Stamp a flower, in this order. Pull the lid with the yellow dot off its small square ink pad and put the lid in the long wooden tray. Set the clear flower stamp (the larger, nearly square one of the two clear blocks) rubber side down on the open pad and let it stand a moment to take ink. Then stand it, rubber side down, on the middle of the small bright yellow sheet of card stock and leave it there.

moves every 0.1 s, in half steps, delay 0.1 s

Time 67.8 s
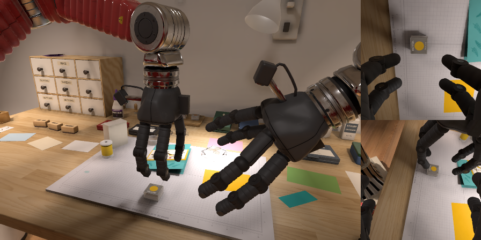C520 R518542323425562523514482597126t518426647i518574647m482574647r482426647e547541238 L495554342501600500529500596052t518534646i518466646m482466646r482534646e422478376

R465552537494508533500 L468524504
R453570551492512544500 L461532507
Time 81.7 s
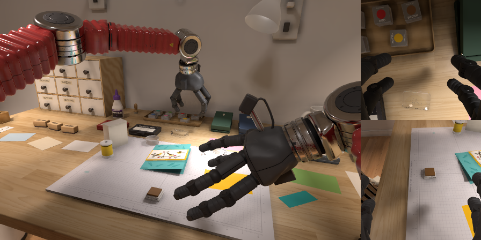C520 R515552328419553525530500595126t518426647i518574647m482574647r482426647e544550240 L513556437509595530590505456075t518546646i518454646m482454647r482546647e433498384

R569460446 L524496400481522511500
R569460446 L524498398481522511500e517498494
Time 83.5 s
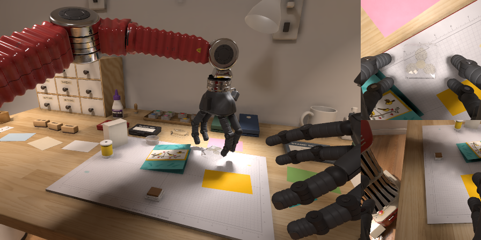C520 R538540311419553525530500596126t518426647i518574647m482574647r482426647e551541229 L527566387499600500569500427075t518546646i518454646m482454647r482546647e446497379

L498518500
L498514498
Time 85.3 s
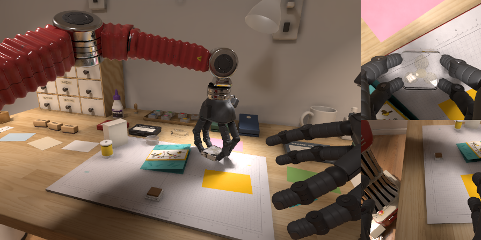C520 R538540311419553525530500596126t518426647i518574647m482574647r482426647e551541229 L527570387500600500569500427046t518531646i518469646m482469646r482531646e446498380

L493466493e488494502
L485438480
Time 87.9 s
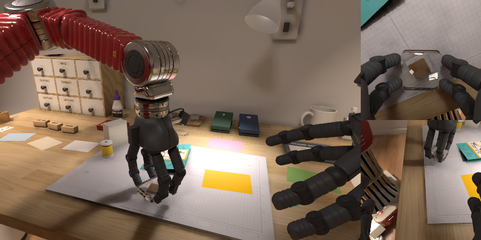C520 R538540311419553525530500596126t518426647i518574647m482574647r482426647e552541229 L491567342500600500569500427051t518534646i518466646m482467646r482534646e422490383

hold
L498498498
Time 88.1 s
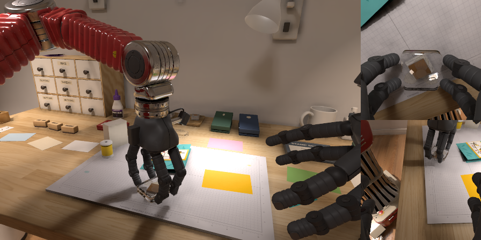C520 R538540311419553525530500596126t518426647i518574647m482574647r482426647e552541229 L491567342500600500569500427056t518536646i518464646m482464646r482536646e422490383

hold
hold
hold
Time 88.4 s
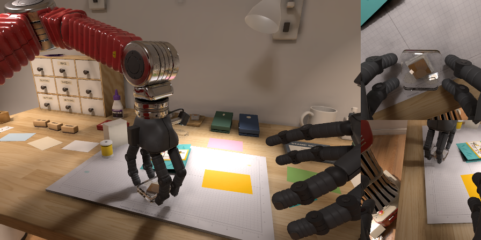C520 R538540311419553525530500596126t518426647i518574647m482574647r482426647e552541229 L491567342500600500569500427060t518538646i518462646m482463646r482538646e422490383

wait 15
Lt500497500i500503500m500503500r500497500
Lt500495500i500505500m500505500r500495500
hold
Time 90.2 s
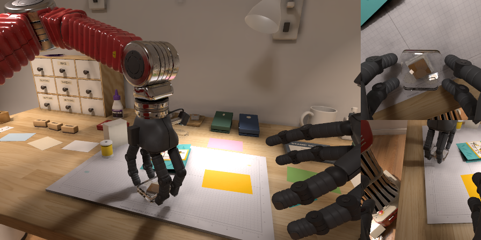C520 R538540311419553525530500596126t518426647i518574647m482574647r482426647e552541229 L491567342500600500569500427056t518536646i518464646m482464646r482536646e422490383

Lt500495500i500505500m500505500r500495500
Lt500496500i500505500m500504500r500495500
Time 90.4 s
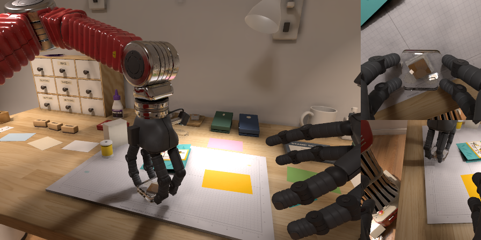C520 R538540311419553525530500596126t518426647i518574647m482574647r482426647e552541229 L491567342500600500569500427051t518533646i518467646m482467646r482534646e422490383

Lt500498500
Lt500494499i500510498m500510498r500490498
Lt500489497i500516496m500516496r500484496
Li500517496m500517496r500484496
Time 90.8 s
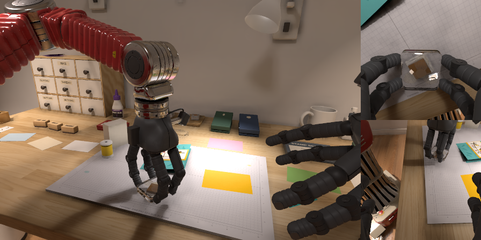C520 R538540311419553525530500596126t518426647i518574647m482574647r482426647e552541229 L491567342500600500569500427047t518532646i518468646m482469646r482532646e422490383

Li500516496
hold
Lm500515497
hold
L508486503
L523468509
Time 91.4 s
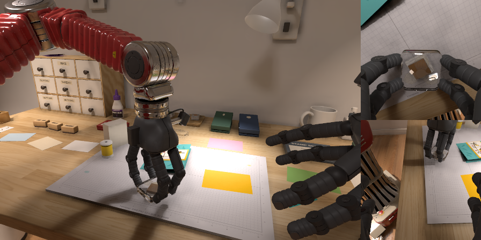C520 R538540311419553525530500596126t518426647i518574647m482574647r482426647e552541229 L491567342500600500569500427046t518531646i518469646m482469646r482531646e422490383

L547462518
L572474526
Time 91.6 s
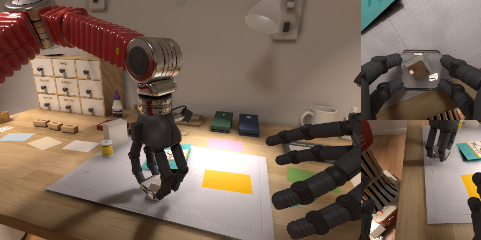C520 R538540311419553525530500596126t518426647i518574647m482574647r482426647e552541229 L493564343500600500569500427046t518531646i518469646m482469646r482531646e423489382

L587488532500498500500e565500487
L594496535
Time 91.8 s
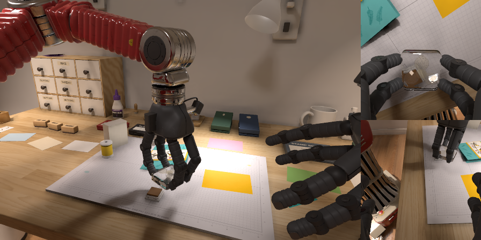C520 R538539311419553525530500596126t518426647i518574647m482574647r482426647e552541229 L500561346500600500569500427046t518531646i518469646m482469646r482531646e428487381

L592498536
L592496536
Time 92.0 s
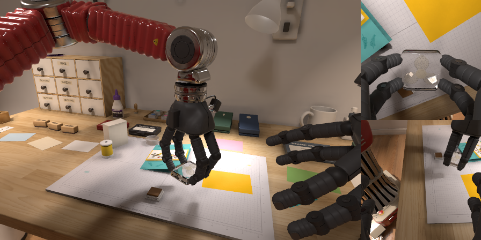C520 R538540311419553525530500596126t518426647i518574647m482574647r482426647e552541229 L510561349500600500569500428046t518531646i518469646m482469646r482531646e435488379

L581504531
L568518525
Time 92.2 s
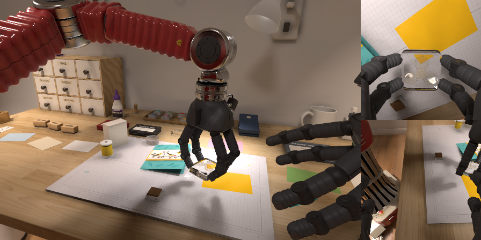C520 R538540311419553525530500596126t518426647i518574647m482574647r482426647e551541229 L520561353500600500569500428046t518531646i518469646m482469646r482531646e443488377

L545532516e539524493
L521536509e522524501
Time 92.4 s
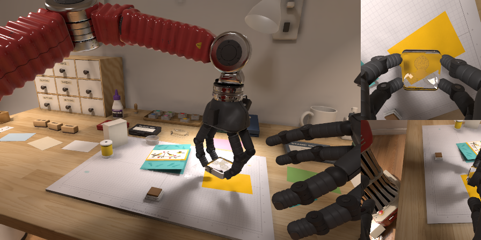C520 R538540311419553525530500596126t518426647i518574647m482574647r482426647e551541229 L528563356500600500569500428046t518531646i518469646m482469646r482531646e449490375

L506528503e511520505
L500514500e503510504
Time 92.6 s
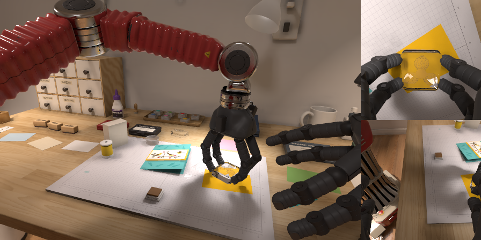C520 R538540311419553525530500596126t518426647i518574647m482574647r482426647e551540229 L531568357500600500569500428046t518531646i518469646m482469646r482531646e452493375

L498506498
hold
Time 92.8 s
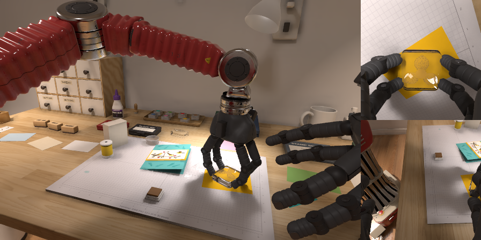C520 R538540311419553525530500596126t518426647i518574647m482574647r482426647e551540229 L531570357500600500569500428046t518531646i518469646m482469646r482531646e452494375

hold
hold
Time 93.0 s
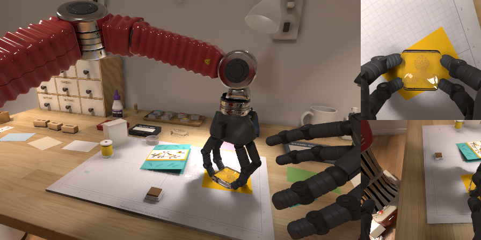C520 R538540311419553525530500596126t518426647i518574647m482574647r482426647e551540229 L531570357500600500569500428046t518531646i518469646m482469646r482531646e452494375

Lt500492499i500512498m500512498r500488498
Lt500497499i500504499m500504499r500496499
Lt500501500i500499500m500499500r500501500
hold
Lt500501500i500499500m500499500r500501500
Lt500501500i500499500m500499500
Lt500503500i500497500m500497500r500503500
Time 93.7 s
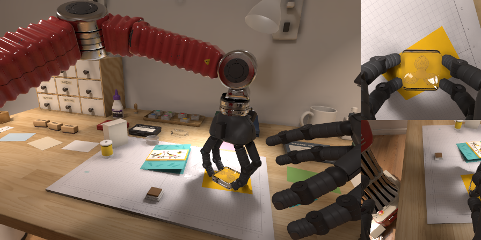C520 R538540311419553525530500596126t518426647i518574647m482574647r482426647e551540229 L531570357500600500569500428051t518533646i518467646m482467646r482534646e452494375

Lt500505500i500495500m500495500r500505500
hold
hold
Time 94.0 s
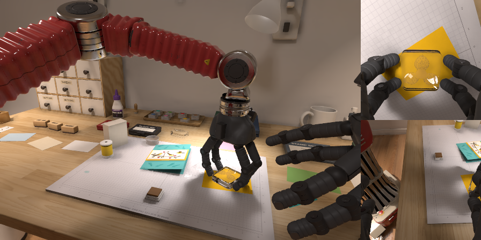C520 R538540311419553525530500596126t518426647i518574647m482574647r482426647e551540229 L531570357500600500569500428056t518536646i518464646m482464646r482536646e452494375

hold
hold
L500468500t500503501i500496501m500496501r500503501e498494498
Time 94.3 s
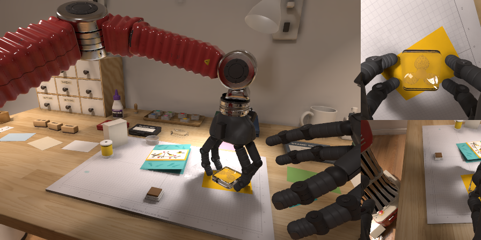C520 R538540311419553525530500596126t518426647i518574647m482574647r482426647e551540229 L531570357500600500569500428060t518538646i518462646m482463646r482538646e452494375

L500438500t500507501i500493501m500493501r500507501e496496501
L502420502t500510500i500490500m500490500r500509500e496492499
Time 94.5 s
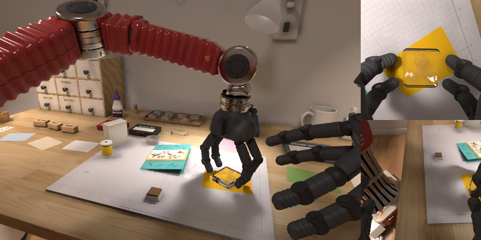C520 R538540311419553525530500596126t518426647i518574647m482574647r482426647e551541229 L531564357500600500569500428066t518541647i518459647m482460647r482541647e451493375

L505420505t500507500
L507428507
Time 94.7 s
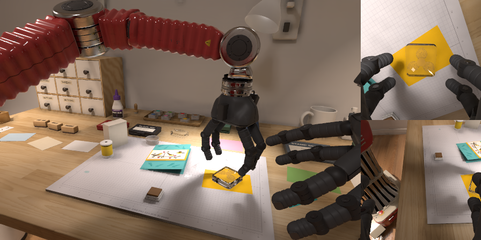C520 R538540311419553525530500596126t518426647i518574647m482574647r482426647e551541229 L531558358500600500569500428075t518546647i518455647m482455647r482545647e451493375

L507442505i500498500m500498500r500502500
L505466505
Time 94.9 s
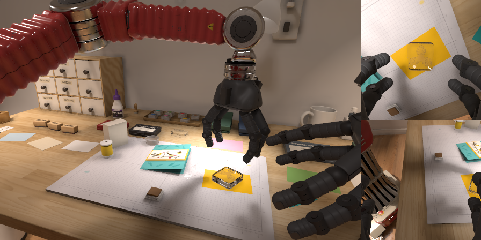C520 R538539311419553525530500596126t518426647i518574647m482574647r482426647e551541229 L532551359500600500569500428079t518548647i518452646m482453646r482547646e451490374

hold
hold
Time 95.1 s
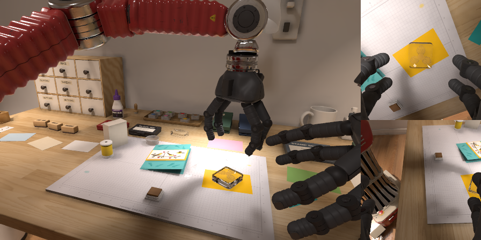C520 R538540311419553525530500596126t518426647i518574647m482574647r482426647e551541229 L533549359500600500569500428080t518548647i518452647m482452647r482548646e451489373

L498498498
hold
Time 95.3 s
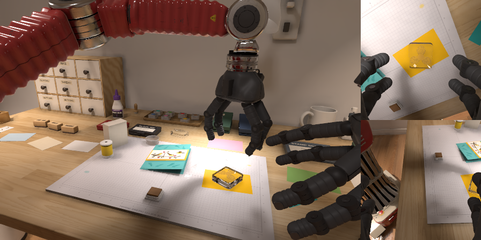C520 R538540311419553525530500596126t518426647i518574647m482574647r482426647e551541229 L533549359500600500569500428080t518548647i518452647m482452647r482548647e451489373

hold
hold
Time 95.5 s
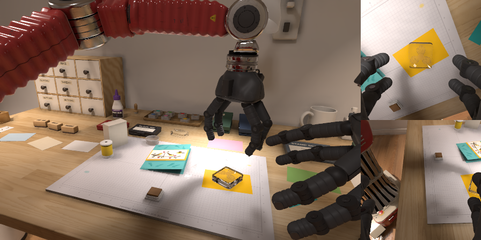C520 R538540311419553525530500596126t518426647i518574647m482574647r482426647e551541229 L533549359500600500569500428080t518548647i518452647m482452647r482548647e451489373

hold
hold
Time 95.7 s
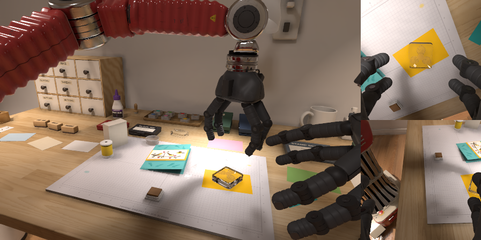C520 R538540311419553525530500596126t518426647i518574647m482574647r482426647e551541229 L533549359500600500569500428080t518548647i518452647m482452647r482548647e451489373

hold
hold
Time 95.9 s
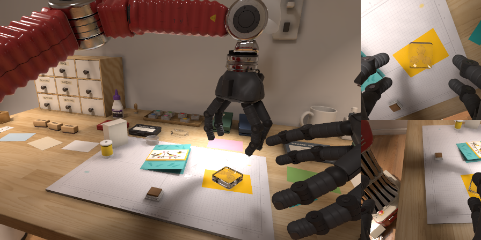C520 R538540311419553525530500596126t518426647i518574647m482574647r482426647e551541229 L533549359500600500569500428080t518548647i518452647m482452647r482548647e451489373

done
